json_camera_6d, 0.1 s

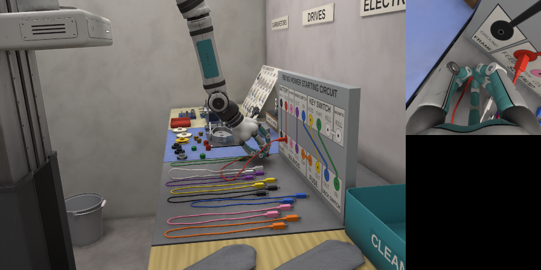R 218 61 1242, 66 71 26, -12 44 -89, 4, tips 0 -9 142, 8 -3 141, 5 7 142, -3 12 144, -11 -8 144. Base. Camera 416, -6 -97 -25
{"arm": {"position": [0.218, 0.061, 1.242], "rotation": [0.740, -0.556, -0.377, -0.124, 0.439, -0.890], "gripper": 0.004, "thumb": [0.000, -0.009, 0.142], "index": [0.008, -0.003, 0.141], "middle": [0.005, 0.007, 0.142], "ring": [-0.003, 0.012, 0.144], "little": [-0.011, -0.008, 0.144]}, "base": [0.000, 0.000, 0.000]}

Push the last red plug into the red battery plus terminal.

{"arm": {"position": [0.215, 0.032, 1.242], "rotation": [0.741, -0.556, -0.377, -0.123, 0.438, -0.890], "gripper": 0.000, "thumb": [0.000, 0.000, 0.136], "index": [-0.006, 0.002, 0.131], "middle": [-0.005, -0.006, 0.131], "ring": [0.005, -0.007, 0.130], "little": [0.007, 0.003, 0.130]}, "base": [0.000, 0.000, 0.000]}
